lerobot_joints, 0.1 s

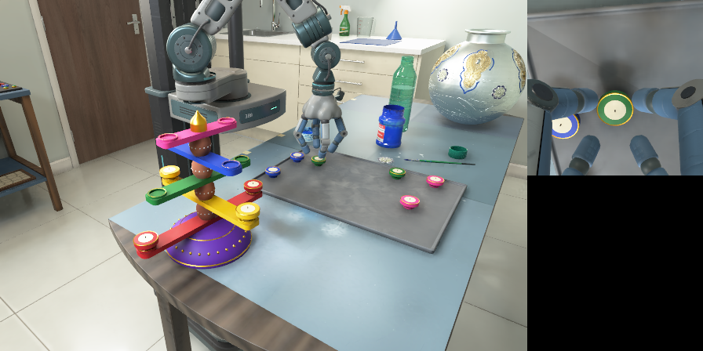R joints 69 -112 30 119 0 30 86, 367 78 60, 0 0 -100, 73 -68 0, 52, tips 0 -36 157, 36 0 157, 0 35 158, -36 0 158. Torso joints 580. Base. Camera 913 -748 458, -61 66 -45, 73 68 -1
{"j1.pos": 69.4, "j2.pos": -112.5, "j3.pos": 30.5, "j4.pos": 118.9, "j5.pos": 0.0, "j6.pos": 30.5, "j7.pos": 86.2, "grip.pos": 32, "thumb_x.pos": 0.0, "thumb_y.pos": -35.5, "thumb_z.pos": 157.1, "index_x.pos": 35.6, "index_y.pos": 0.0, "index_z.pos": 157.1, "middle_x.pos": 0.0, "middle_y.pos": 35.5, "middle_z.pos": 157.5, "ring_x.pos": -35.8, "ring_y.pos": 0.0, "ring_z.pos": 157.6, "t1.pos": 580.4, "forward.pos": 0.0, "left.pos": 0.0, "turn_left.pos": 0.0}

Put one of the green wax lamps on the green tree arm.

{"j1.pos": 68.8, "j2.pos": -112.1, "j3.pos": 34.8, "j4.pos": 118.9, "j5.pos": 0.0, "j6.pos": 26.0, "j7.pos": 86.4, "grip.pos": 32, "thumb_x.pos": 0.0, "thumb_y.pos": -35.4, "thumb_z.pos": 157.2, "index_x.pos": 36.0, "index_y.pos": 0.0, "index_z.pos": 157.1, "middle_x.pos": 0.0, "middle_y.pos": 35.6, "middle_z.pos": 157.5, "ring_x.pos": -36.0, "ring_y.pos": 0.0, "ring_z.pos": 157.6, "t1.pos": 580.4, "forward.pos": 0.0, "left.pos": 0.0, "turn_left.pos": 0.0}
